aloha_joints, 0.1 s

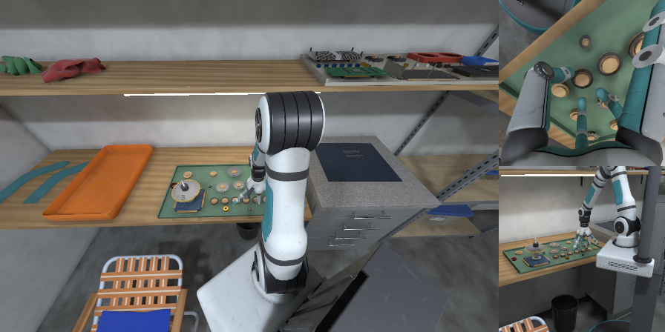R joints 30 15 133 0 32 0, 385 -188 57, 0 0 -100, 86 -51 0, 50, tips 0 -33 147, 113 -37 129, 19 27 147, -19 27 147, -110 -35 132. Torso joints 632. Base. Camera 6 138 781, 57 -42 -71, -59 -81 0
[0.528, 0.258, 2.324, 0.005, 0.562, -0.001, 0.31, 0.000, -0.033, 0.147, 0.113, -0.037, 0.129, 0.019, 0.027, 0.147, -0.019, 0.027, 0.147, -0.110, -0.035, 0.132, 0.632, 0.000, 0.000, 0.000]

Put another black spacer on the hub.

[0.527, 0.298, 2.323, 0.005, 0.523, -0.001, 0.32, 0.000, -0.033, 0.147, 0.113, -0.037, 0.129, 0.019, 0.027, 0.147, -0.020, 0.027, 0.147, -0.114, -0.036, 0.128, 0.632, 0.000, 0.000, 0.000]
